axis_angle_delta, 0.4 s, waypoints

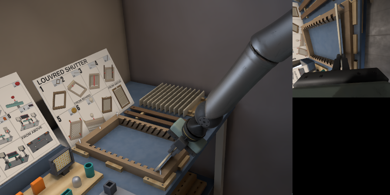R 501 161 872, 57 -7 -82, -82 0 -57, 5. Base. Camera 118 818 1459, 52 -73 -45, -83 -55 -8

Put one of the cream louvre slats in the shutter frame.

position: 1.2 -0.1 -1.6; rotation: 0.79 0.07 0.61 3.6; gripper: 0.0
base: 0.0 0.0 0.0
